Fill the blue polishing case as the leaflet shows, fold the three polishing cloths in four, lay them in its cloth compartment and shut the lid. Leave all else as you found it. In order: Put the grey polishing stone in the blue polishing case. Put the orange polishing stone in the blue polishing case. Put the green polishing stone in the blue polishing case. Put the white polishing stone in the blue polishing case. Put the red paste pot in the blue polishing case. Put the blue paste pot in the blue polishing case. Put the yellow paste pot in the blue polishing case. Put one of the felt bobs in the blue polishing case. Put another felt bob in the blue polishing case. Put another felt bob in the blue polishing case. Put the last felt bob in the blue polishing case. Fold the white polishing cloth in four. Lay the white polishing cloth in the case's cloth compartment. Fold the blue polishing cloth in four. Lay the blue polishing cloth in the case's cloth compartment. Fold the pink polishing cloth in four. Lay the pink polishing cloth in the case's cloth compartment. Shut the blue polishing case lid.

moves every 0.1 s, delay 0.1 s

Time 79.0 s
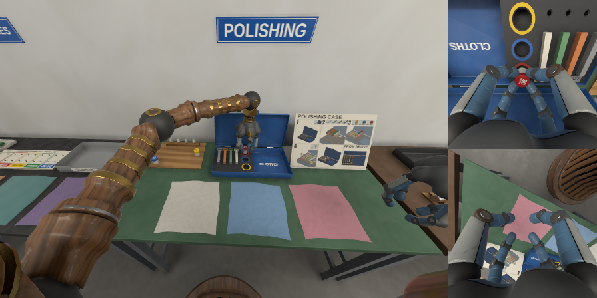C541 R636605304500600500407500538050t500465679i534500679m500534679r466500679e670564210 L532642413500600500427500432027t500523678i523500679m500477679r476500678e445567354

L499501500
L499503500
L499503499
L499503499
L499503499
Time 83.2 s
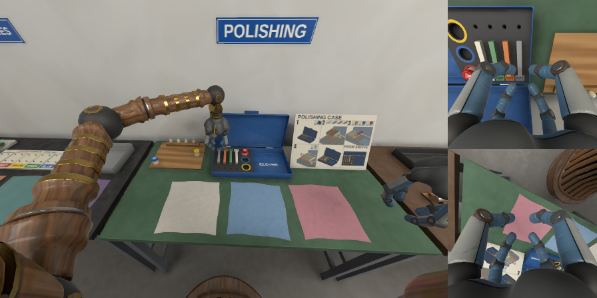C541 R636605304500600500407500538050t500465679i534500679m500534679r466500679e670565210 L487634409500600501427501432045t500533679i532500679m500468679r468500679e399562346

L454499495e470500487
L454499495e471499486
L455499495e470502484
L455498495e472501484
L454500495e473500483
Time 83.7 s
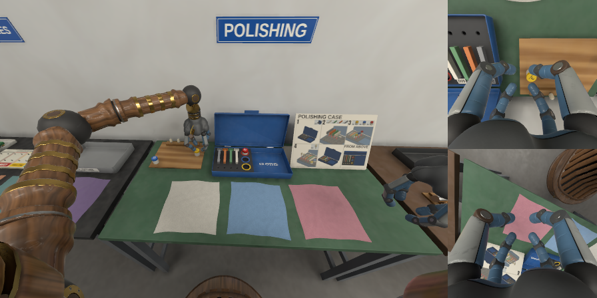C541 R636605304500600500407500538050t500465679i534500679m500534679r466500679e670565210 L462633406500600501427501432045t500533679i532500679m500468679r468500679e381561336

L454501495e474500482
L454500495e474502481
L454499495e476500481
L454499495
L454500495
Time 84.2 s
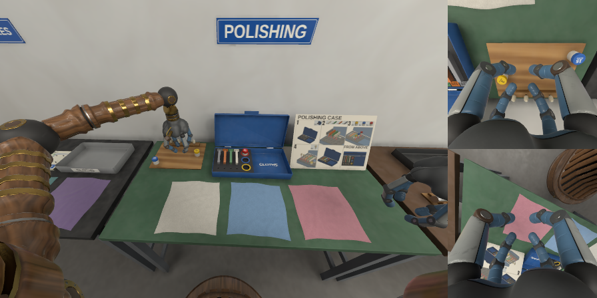C541 R636605304500600500407500538050t500465679i534500679m500534679r466500679e670565210 L437633404500600501427501432045t500533679i532500679m500468679r468500679e365561324

L454500495e481501482
L454501495e481498480
L454500495
L456500495
L462506495
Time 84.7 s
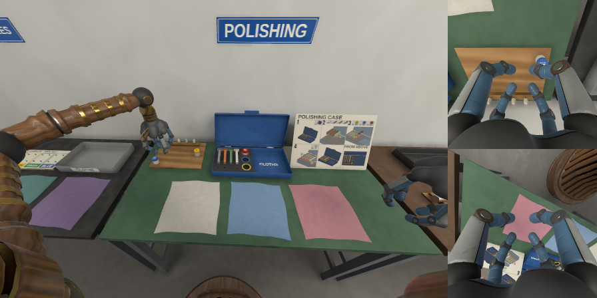C541 R636605304500600500407500538050t500465679i534500679m500534679r466500679e670564210 L412633402500600500427501432045t500533679i532500679m500468679r468500679e354562312

L470513496e491505489
L483516498
L495515499
L500510499
hold
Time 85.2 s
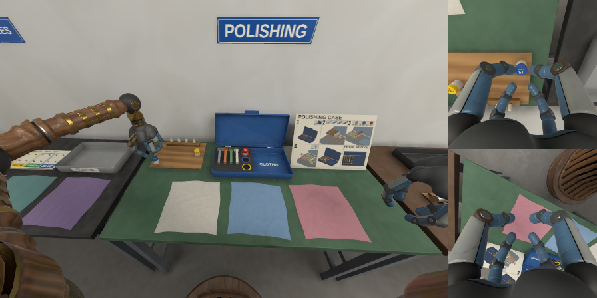C541 R636605304500600500407500538050t500465679i534500679m500534679r466500679e671564210 L401641401500600500427500432045t500533679i532500679m500468679r468500679e351566309

hold
hold
hold
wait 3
L500503499
L500507499
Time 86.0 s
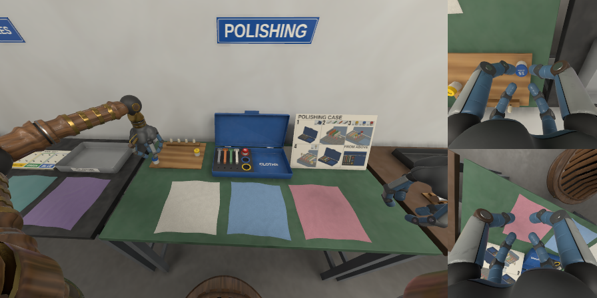C541 R636605304500600500407500538050t500465679i534500679m500534679r466500679e670564210 L401642401500600500427500432045t500533679i532500679m500468679r468500679e351566309

L500511499
L500513499
L500514498
L500513498
L500510499
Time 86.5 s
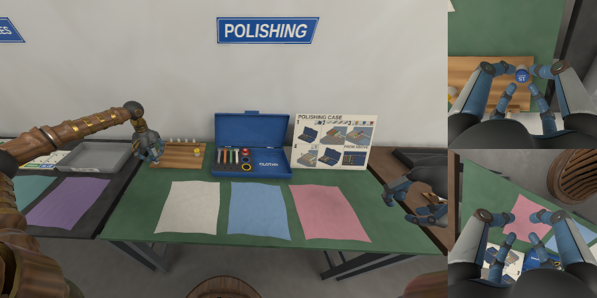C541 R636605304500600500407500538050t500465679i534500679m500534679r466500679e670564210 L402649401500600500427500432045t500533679i532500679m500468679r468500679e351571309

L500506499
L500503499
hold
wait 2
Lt500495500i494500500m500505500r505500500
hold
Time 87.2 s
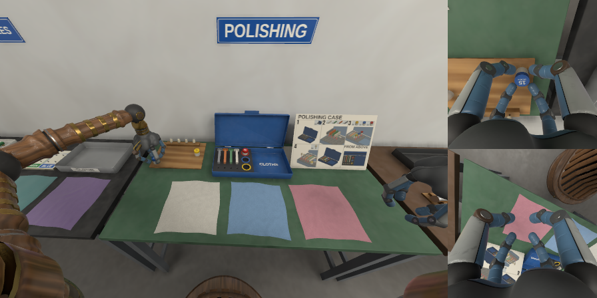C541 R636605304500600500407500538050t500465679i534500679m500534679r466500679e670564210 L402651401500600500427500432045t500532679i532500679m500468679r468500679e351572309

Lt500495500i494500500m500506500r505500500
Lt500495500i494500499m500506500r505500500
Lt500495500i494500499m500506500r505500500
Lt500495500i494500500m500506500r505500500
Lt500498499i497500498m500504498r503500498
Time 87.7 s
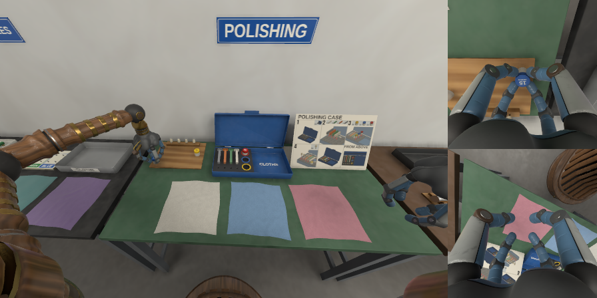C541 R636605304500600500407500538050t500465679i534500679m500534679r466500679e670564210 L402651401500600500427500432029t500525679i524500680m500476680r475500680e351572309

Lt500494497i490500495m500511494r510500495
Lt500490494i484500491m500517490r516500491
Lt500488493i482500490m500518490r518500491
hold
Lt500489494
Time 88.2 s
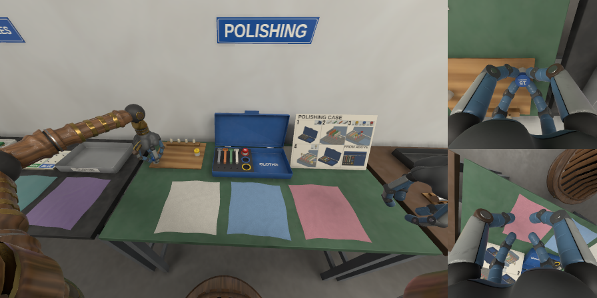C541 R636605304500600500407500538050t500465679i534500679m500534679r466500679e670564210 L402651401500600500427500432027t500524678i523500678m500477679r476500678e351572309

hold
hold
L499489499e501490502
L500478499
L500468499
L503464499
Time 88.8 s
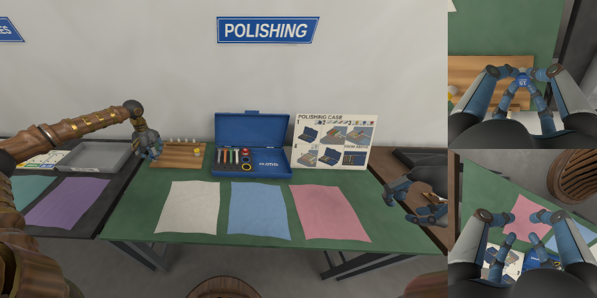C541 R636604304500600500407500538050t500465679i534500679m500534679r466500679e670564210 L402642400500600500427500432027t500524678i523500678m500477679r476500678e351566309

L514470499
L528481498e512488515
L537491499e515491518
L540497499e516498519
L540500498e518502521
